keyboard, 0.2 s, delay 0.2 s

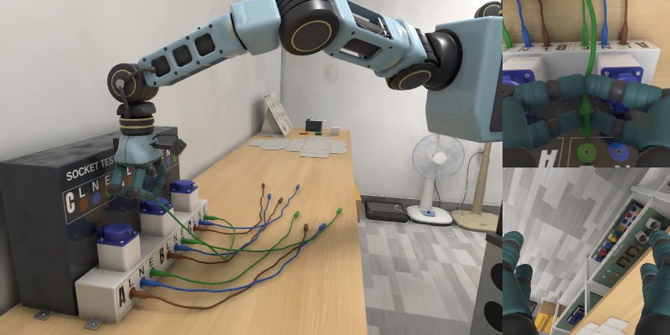R 699 57 1147, 0 100 0, -96 0 -27, 112, tips 19 -66 131, 19 66 131, -19 66 131, -19 -66 131. L -203 242 644, 0 100 0, -28 0 -96, 0, tips 19 5 108, 19 -7 109, -19 -10 107, -19 11 107. Base. Camera 416, 0 26 97, 100 0 0

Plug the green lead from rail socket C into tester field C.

L> a8 r2 w2 l1
